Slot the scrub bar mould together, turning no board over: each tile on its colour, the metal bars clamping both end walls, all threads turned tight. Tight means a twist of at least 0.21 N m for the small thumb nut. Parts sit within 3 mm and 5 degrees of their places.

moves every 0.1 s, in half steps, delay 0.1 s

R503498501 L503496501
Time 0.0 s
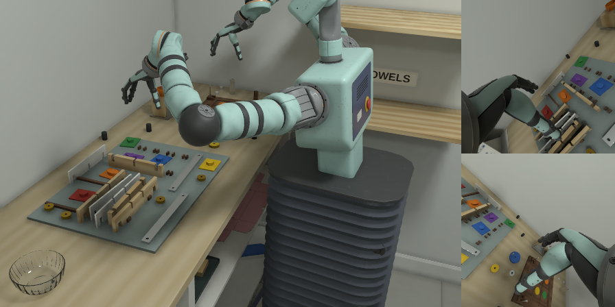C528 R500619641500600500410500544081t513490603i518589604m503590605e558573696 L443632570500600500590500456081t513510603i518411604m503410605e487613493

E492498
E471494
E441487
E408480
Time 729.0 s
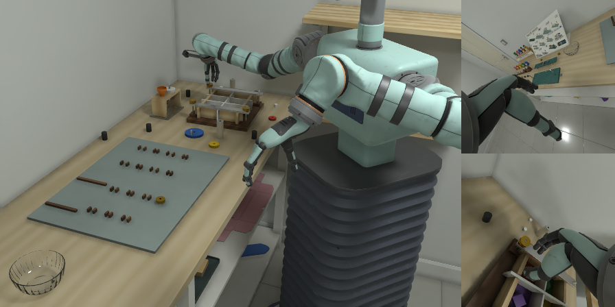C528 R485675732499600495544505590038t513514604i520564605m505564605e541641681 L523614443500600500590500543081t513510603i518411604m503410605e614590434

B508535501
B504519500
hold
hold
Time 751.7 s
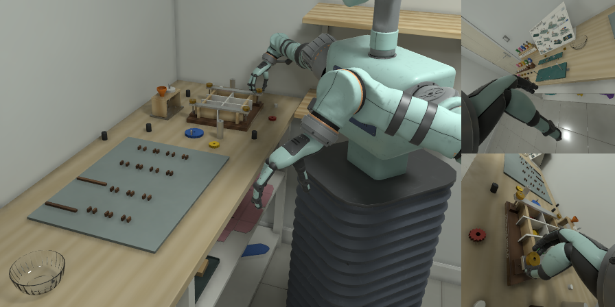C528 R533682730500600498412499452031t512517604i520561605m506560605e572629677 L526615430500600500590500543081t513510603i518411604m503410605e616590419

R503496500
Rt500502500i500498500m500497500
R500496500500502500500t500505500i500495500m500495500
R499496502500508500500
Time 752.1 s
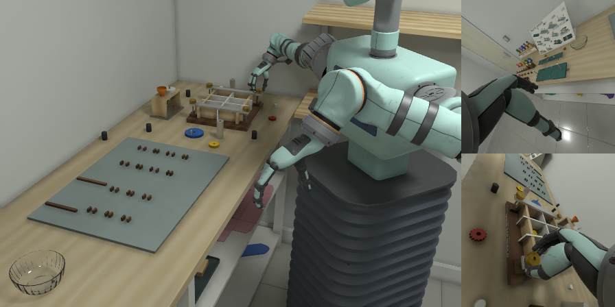C528 R533682730500600498412499452027t512519604i520559605m506558605e571629677 L526615430500600500590500543081t513510603i518411604m503410605e616590419

R499496502500520500500t500504500i500496500
R499498502501536498500t501503499i500499499m499498499
R502498501501566498500t501514496i499495498m499494497
R501498498501592498500t502524492i498491497m499490495e606546460
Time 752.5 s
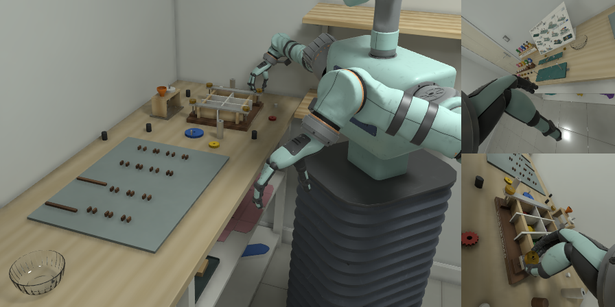C528 R533683731502600498402501481021t512521604i520555604m505554604e584634673 L526615430500600500590500543081t513510603i518411604m503410605e616590419

R501496496500604500500t504526491i498489497m500490496
R500494497502606501500t505525491i498489497e577520463
R497496497503606500500t506525491i499487496m500490496
R495496496503606500500t506522493i499489497m499491497e528510482
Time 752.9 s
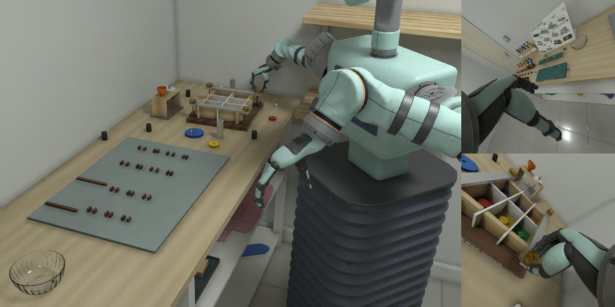C528 R534683731502600498418503557018t510523604i520555605m505552604e601639666 L527615430500600500590500543081t513510603i518411604m503410605e616590419

R495496496502606501500t506518494i499492498m499493498
R494496498500606500500t506514496i499494498m500495498
R494496498501606498500t506510498i499496499m500497499
R493496499503606497500t507507498i499497499m500498499e429538504
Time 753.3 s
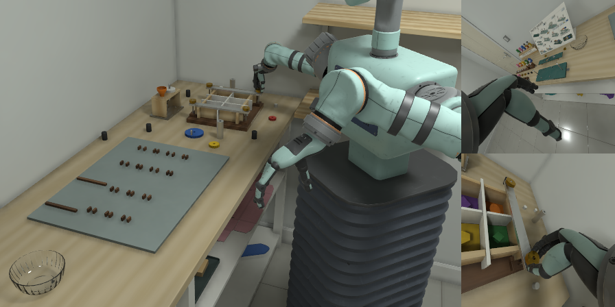C528 R534682731500600497485503599019t510522604i520555605m505553605e598643665 L527614430500600500590500543081t513510603i518411604m503410605e616590419

R493496499503606497500t507506499i499498500m500498500
R493496499501606496500t507506499m500499500
R493496502501596496500t506508499i500497499m500498499
R493496502501578496500i500496499m500497499
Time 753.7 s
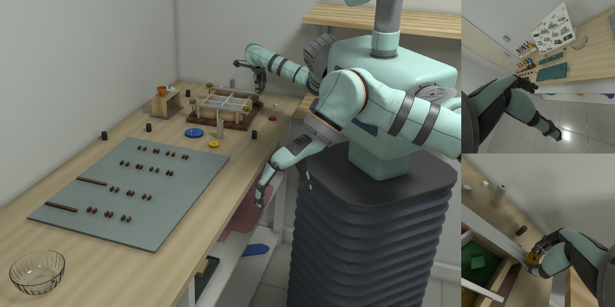C528 R534682731499600498558502581021t511521604i519555605m505554605e576652665 L526615430500600500590500543081t513510603i518411604m503410605e616590419

R494498501500546497500
R497498500500516497500m501495498
hold
hold
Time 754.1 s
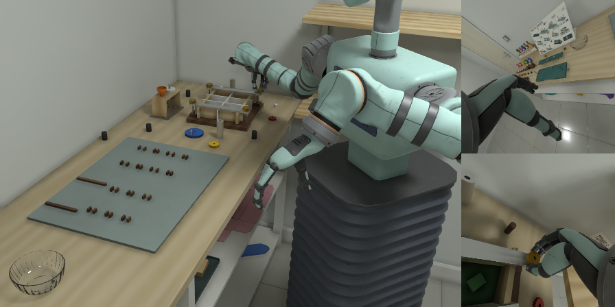C528 R533682731500600499573501568021t512522604i520556605m505555605e568653664 L526615430500600500590500543081t513510603i518411604m503410605e616590419

R500498500500500500500t505507498
hold
R499498502
hold
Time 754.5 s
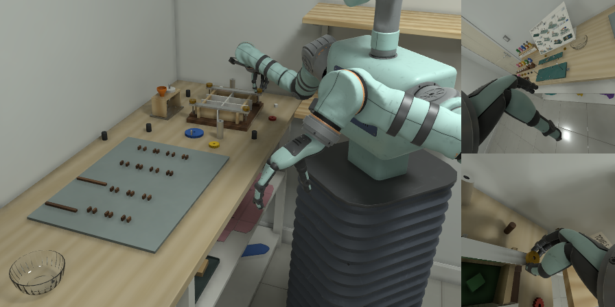C528 R534682730500600499574501568021t513522604i520556605m505555605e568654663 L526615430500600500590500543081t513510603i518411604m503410605e616590419

Rt503506499i499497499m500496498
R497498500498486499500t501502500i500499500m500498500
R496498502498468499500t500499500i500501500m500501500
R496496502499444502500i500501500m500501500
R497498500499420502500t500498500i500502500m500502500
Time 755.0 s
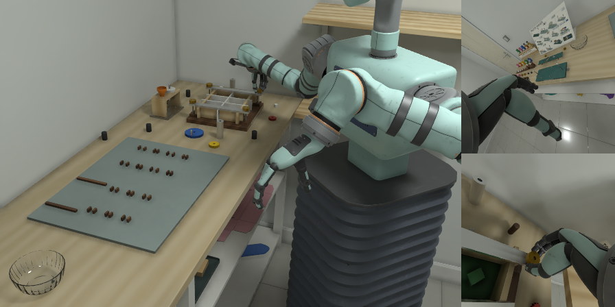C528 R533682731500600499555501583024t512521604i520557605m505557606e577652665 L526615430500600500590500543081t513510603i518411604m503410605e616590419

R500498500499408502500t500498500i500502500m500501500
R501498498499406502500t500497500i500503500m500501500
R501496498497406503500t500498500i500502500m500501499
R503496500497408503500
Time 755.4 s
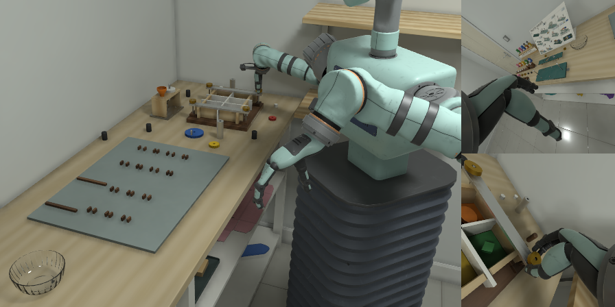C528 R533683730501600499496501600028t512519604i520560605m505559606e592646665 L526615430500600500590500543081t513510603i518411604m503410605e616590419

R503496500497408503500
R502496501497408503500
R500498503499408504500
R500498503499408504500m500501500e485492511
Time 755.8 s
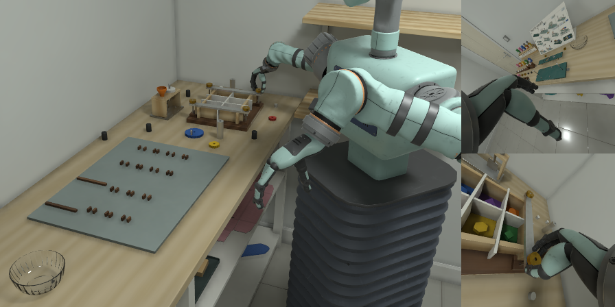C528 R533683730501600498426502567029t512518604i520560605m505559605e603638666 L526615430500600500590500543081t513510603i518411604m503410605e616590419

R502496501500408503500
R500498500499406502500
R500498500499406502500
R500496500500406503500
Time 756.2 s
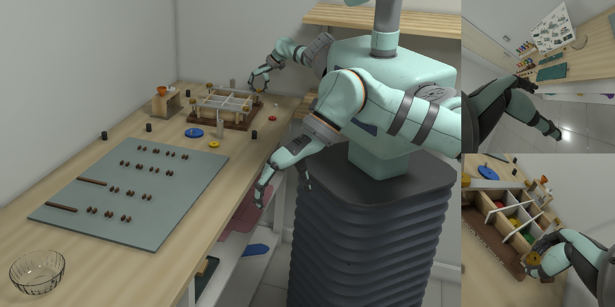C528 R533683731501600498400501503030t512518604i520560605m505560605e592636671 L526615430500600500590500543081t513510603i518411604m503410605e616590419

R498496499500416503500
R498496499500430500500
R501494498501456498500
R501494498500484497500
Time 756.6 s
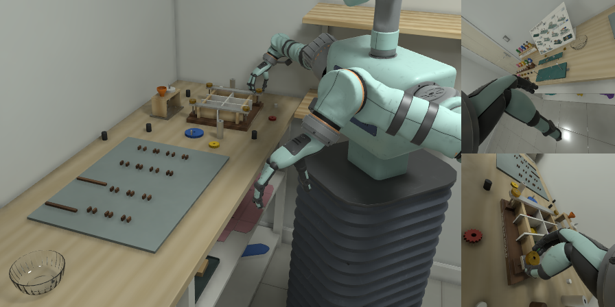C528 R533683731500600498412499453030t512518604i520560605m505560605e572628677 L526615430500600500590500543081t513510603i518411604m503410605e616590419

hold
hold
R501496498500500500500
hold
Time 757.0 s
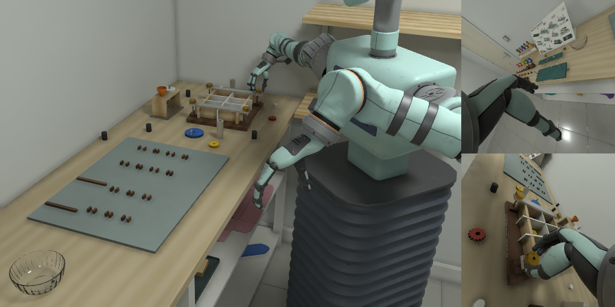C528 R533682731501600498412500452030t512518604i520560605m505560605e570627677 L526615430500600500590500543081t513510603i518411604m503410605e616590419

Rt500504500i500495500m500496500
R501496498500502500500t500505500
R503498500500510500500i500495500m500496500
R503498500501524498500t501503500i500499500m501500500
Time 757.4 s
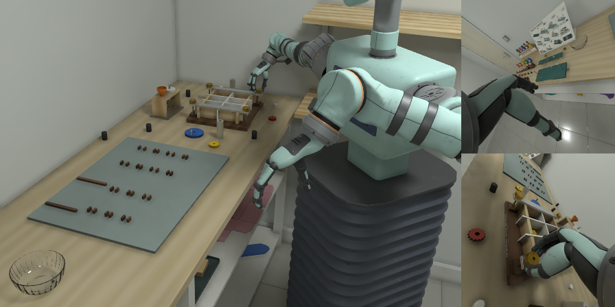C528 R533682731501600498411500455024t512520605i520556605m505557605e572628677 L526615430500600500590500543081t513510603i518411604m503410605e616590419

R501498498501546498500t501512497i499495498m500496498
R501498498500576500500t503522492i498490496m500492496e604542469
R503496497500598500500t504526490i498489496m499490496
R501494498503606500500t505526490i498487496m499491497e596524459
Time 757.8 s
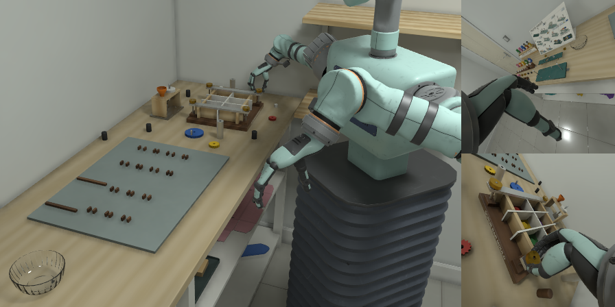C528 R533683731502600498400502507018t511523604i519555605m505554603e593636671 L526615430500600500590500543081t513510603i518411604m503410605e616590419

R500494497503606500500
R498494496502604501500t505523492
R497496497502604501500t505520493i499488496m500493497e523496491
R497496497501606498500t505517495i499490498m500494498
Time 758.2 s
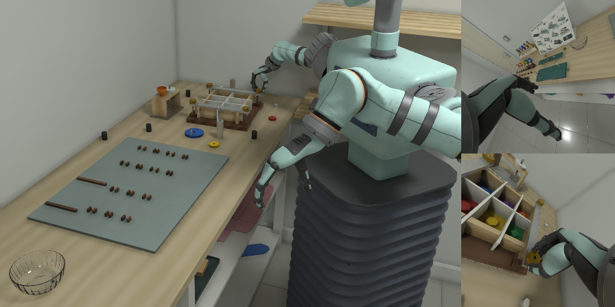C528 R534683731501600498435502576018t510524604i519555605m504554604e604636666 L526614430500600500590500543081t513510603i518411604m503410605e616590419

R497496497501606498500t505515496i499492498m501495499e468522505
R496496499501606498500t505512497i499493498m501496499
R496496499503608497500t505510498i499494498m500497499
R496496499501608496500t505509498i499495499
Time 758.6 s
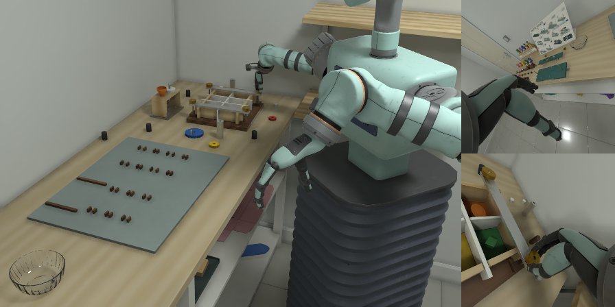C528 R534683731500600498511502599019t510523604i520555605m505555604e594641668 L527615430500600500590500543081t513510603i518411604m503410605e616590419

R497496500501602496500m500497499
R497496500501590496500t506510498i499494499
R497494500500570497500
R497496500500536497500
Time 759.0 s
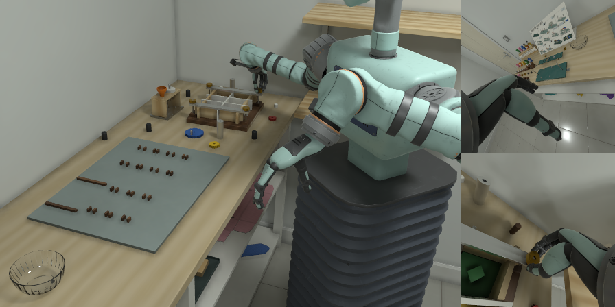C528 R533682731499600499571501571020t510523604i519555606m505555605e575648668 L526615430500600500590500543081t513510603i518411604m503410605e616590419

R497496500t506509498
Rt506508498
Rt505507498i500494498
R500498500500500500500
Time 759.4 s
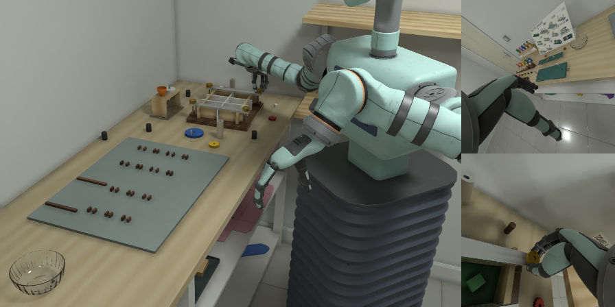C528 R533683730500600499574500568020t511523604i520556606m505555605e573648668 L526615430500600500590500543081t513510603i518411604m503410605e616590419

hold
Ri499495499m500497499
hold
R499496502498496499500t504505499i499496499m500498499
R497496500496480499500t501501500i500499500m500499500
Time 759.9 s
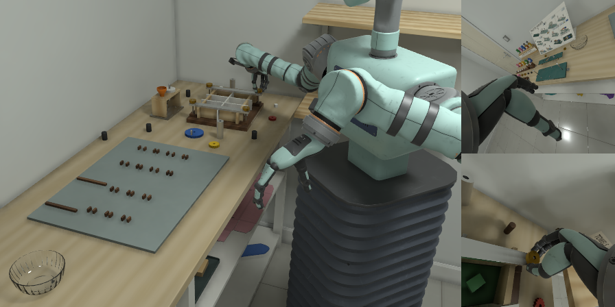C528 R534683730500600500574500568020t511522604i520556606m505555605e574648667 L526615430500600500590500543081t513510603i518411604m503410605e616590419

R497496500497462500500t500499500i501500500m500501500
R497496500497436500500t500498500i500501500m500501500
R499496502497414500500t500498500i500502500m500502500
R500498500499408502500t500497500i500502500m500502500
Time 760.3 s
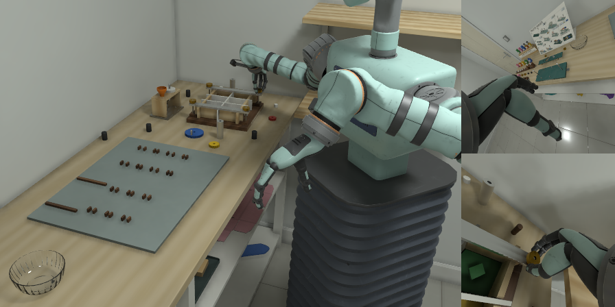C528 R533683731501600499544501590024t511521604i520557606m505557605e587644668 L526615430500600500590500543081t513510603i518411604m503410605e616590419

R501496498497406503500i500502500
R501496498497406503500m500501499
R503496500499406504500i500502500m500501500
R502498501499408504500t501500500e535484492
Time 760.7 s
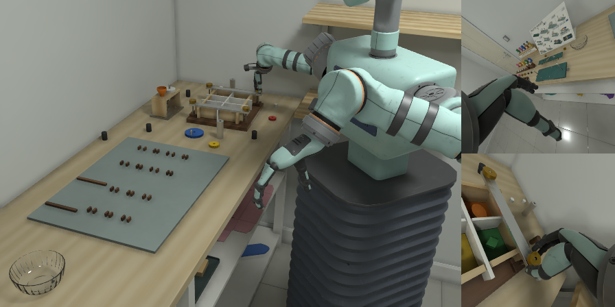C528 R533682730501600498482502598028t511519604i520559606m505559605e599638667 L526615430500600500590500543081t513510603i518411604m503410605e616590419

R502498501499408502500e512504492
R502498501499408502500t501500500
R502498501497408503500m500501500e478500511
R502496501497406503500
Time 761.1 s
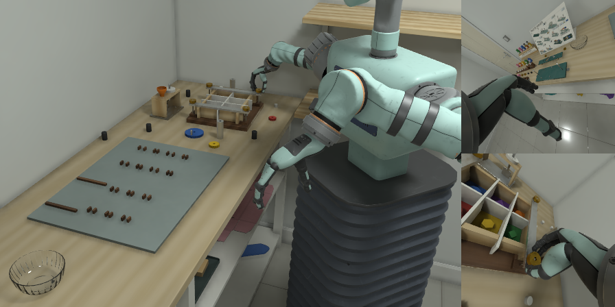C528 R533683730502600498417502556029t512518604i520561606m505560605e601637667 L526615430500600500590500543081t513510603i518411604m503410605e616590419

R500498500500406503500
R498498499500406503500
R498496499499408502500
R498496499500420500500
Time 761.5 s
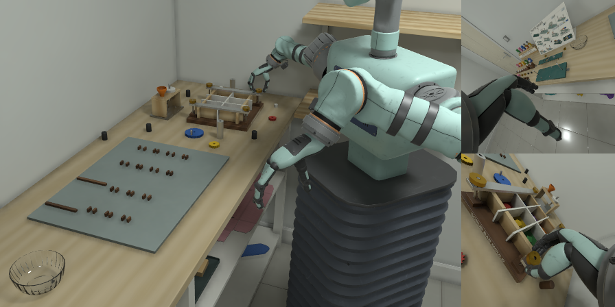C528 R533683731500600498400500497030t512519604i520561606m505561605e591635672 L526615430500600500590500543081t513510603i518411604m503410605e616590419

R500496500500436500500
R501494498500464500500
R500494497
hold
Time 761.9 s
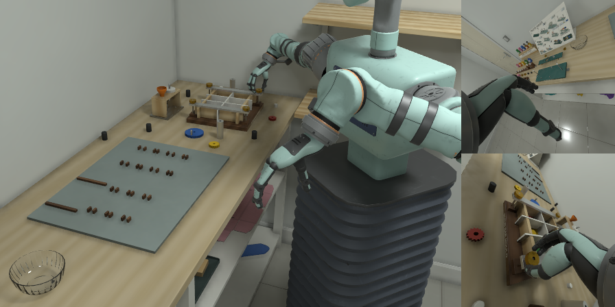C528 R533683731500600498412499452030t512518604i520561606m505561605e570628677 L526615430500600500590500543081t513510603i518411604m503410605e616590419

Rt501500500
hold
Ri500497499
Rt500504500i500493499m500495500
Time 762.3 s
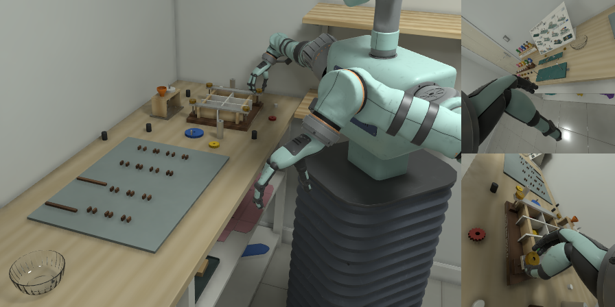C528 R533682731500600498412499452030t513518604i520561606m505561605e570628677 L526615430500600500590500543081t513510603i518411604m503410605e616590419

R501496498500504500500
R503496500500514500500t500501500m500495500
R503498500501528498500t500504499i499499499m500499499
R501498498501554498500t502519495i498493498m500493497
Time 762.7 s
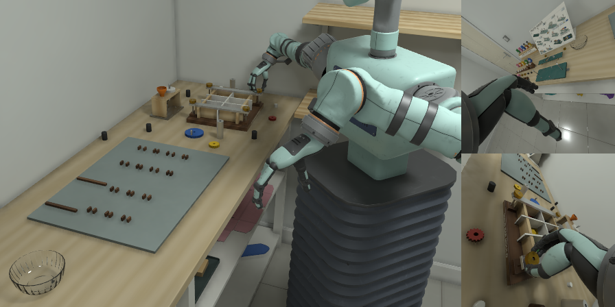C528 R533683731501600498409500459023t513519604i521555605m505556605e577630676 L526615430500600500590500543081t513510603i518411604m503410605e616590419

R501496498501584498500t504531488i498486495m500488494e609540465
R501496498502602501500t506535484i498484494m499486493
R500496497502606501500i497482494m499486494
R498494496502606501500t506531487i497483494m499488495e567496475
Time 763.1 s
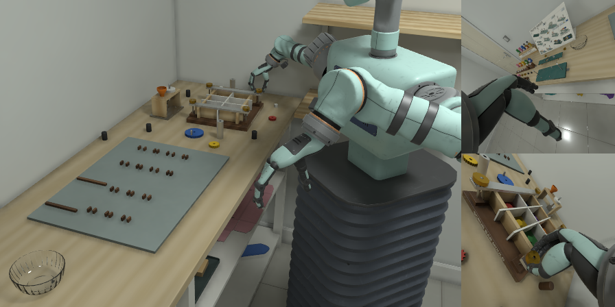C528 R534683731502600498403502523017t510524603i521554605m505553603e599636669 L527614430500600500590500543081t513510603i518411604m503410605e616590419

R498496496503604500500t506527489i497484495m500489496e536512478
R497496497501604498500t506523492i498487496m500491497e507528482
R497496497500606500500t507517494i498490497m501493497
R497496497503608500500t507513497i499492498m501495499
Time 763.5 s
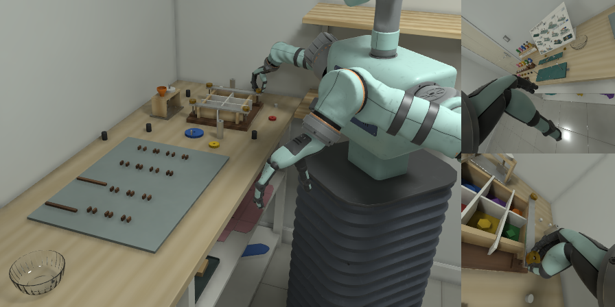C528 R534683731501600497448503586018t510524604i520555605m504554604e602639665 L526615430500600500590500543081t513510603i518411604m503410605e616590419

R496496499503608497500t506509498i500494499m501497499
R496496499503606497500t505508499i500495499m500498499e417538507
R496496499503606497500t505507499
R496496499501600496500t505506498
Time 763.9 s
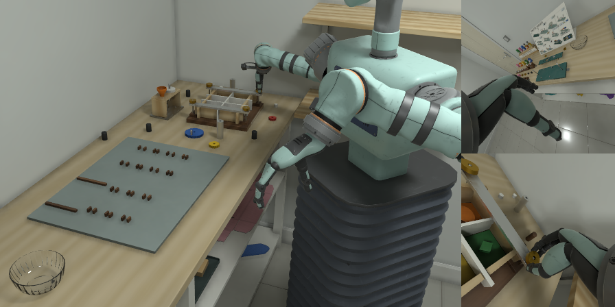C528 R534683731500600498517502599020t511522604i520555606m505554605e592645666 L527614430500600500590500543081t513510603i518411604m503410605e616590419

R496496499500588497500t505507498
R496496499500560497500
R497496500500526497500t505511498i499493498m500495499
Rt506515496i498490497m500493497
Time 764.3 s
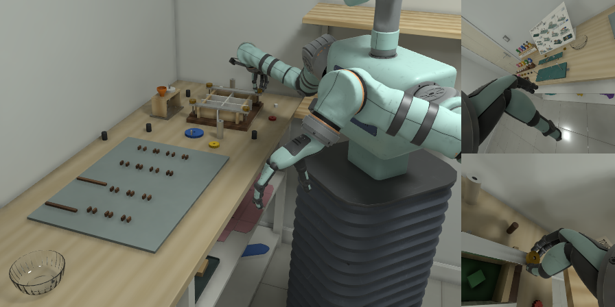C528 R533683731500600498573501569020t511522604i520555606m505555605e570652665 L526615430500600500590500543081t513510603i518411604m503410605e616590419

Rt506516496m500492497
R500498500500500500500t506515496
Rt505515496m500493497
hold
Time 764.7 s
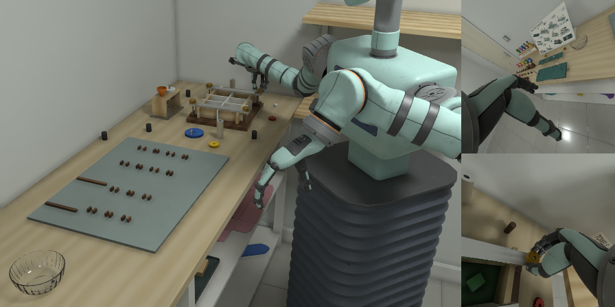C528 R534683730500600499574501568019t513523604i520555605m505554605e570652665 L526615430500600500590500543081t513510603i518411604m503410605e616590419

hold
hold
R497496500498482499500t502508498i499494499m500496499
R497496500498462499500t500501500i500499500m500499500
R499496502500438500500t500499500i500501500m500501500
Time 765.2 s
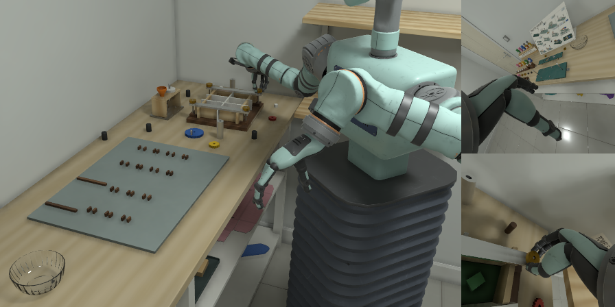C528 R534683730500600499570501571020t513523604i520556606m505554605e572651665 L526615430500600500590500543081t513510603i518411604m503410605e616590419

R499498502499416502500t500498500i500501500m500502500
R500498500497408500500t501498500i500502500
R500496500499406502500t500497500i500502500m500502500
R500498500497406503500i500503500m500502500
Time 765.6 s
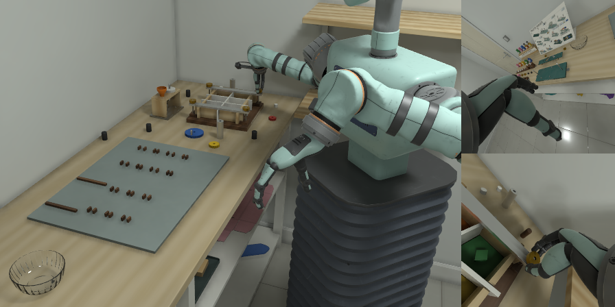C528 R533683731502600499511501599025t513520604i520558606m505558605e594644666 L526615430500600500590500543081t513510603i518411604m503410605e616590419

R501498498497408503500
R503496500499408504500
R503496500499406504500m500501500
R502496501497408503500e502484507
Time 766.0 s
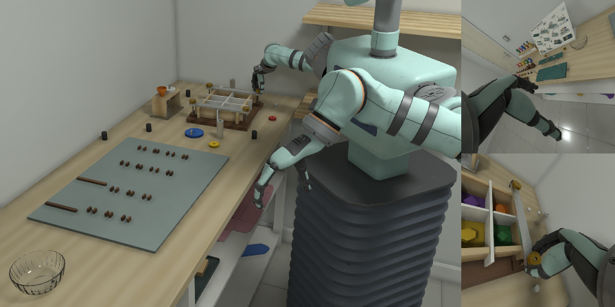C528 R533683730501600498443502582029t512518604i520561606m505559605e604637666 L526615430500600500590500543081t513510603i518411604m503410605e616590419

R502498504497408503500
R500498503499406502500i500500499m500501500
R500496500500406503500
R498496499500406503500
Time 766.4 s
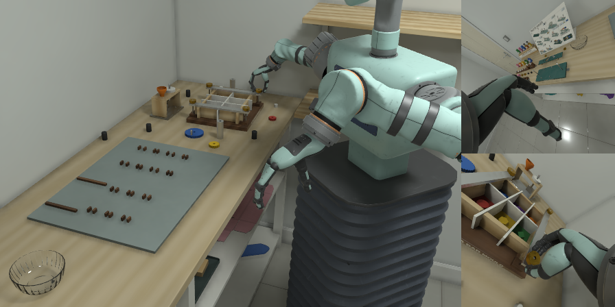C528 R534683731501600498406502534030t512518604i520560606m505560605e599636668 L526615430500600500590500543081t513510603i518411604m503410605e616590419

R498496499500408503500
R498496499499418502500
R498498499500434500500
R500496497501462498500
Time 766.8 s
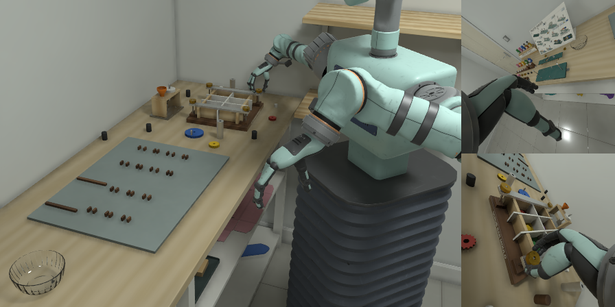C528 R533683731500600498408499462030t512518604i520561605m505561605e574629676 L526615430500600500590500543081t513510603i518411604m503410605e616590419

hold
hold
hold
hold
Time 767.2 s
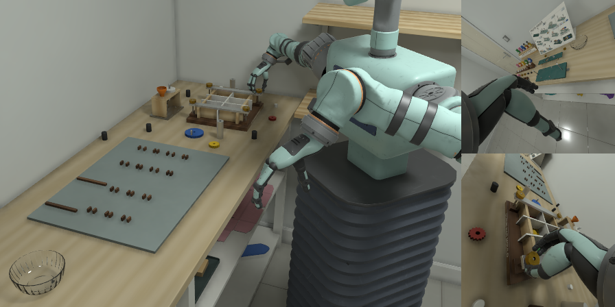C528 R533683731500600499412500452030t512518604i520561605m505561605e571628677 L526615430500600500590500543081t513510603i518411604m503410605e616590419

hold
R500496500500502500500t500505500i500496500m500495500
R500496500500506500500
R503498500500520500500t500505500i500496500m500495500
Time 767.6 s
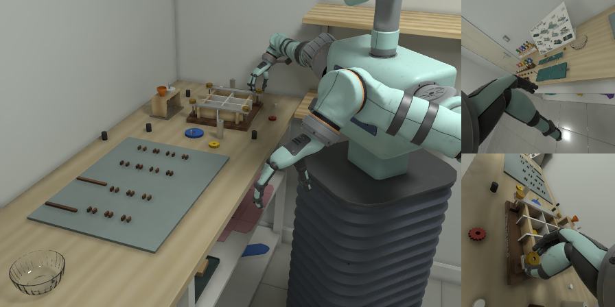C528 R533683731501600498412500453026t512519605i520559605m505558605e572628677 L526615430500600500590500543081t513510603i518411604m503410605e616590419

R503498500500538500500t500501500i500501500m501500500
R501496498500566500500t501509498i499498500m500497499
R503496497501592498500t502519494i499493498m500493497e610538464
R503496497501604498500t504527490i499488497m499489495
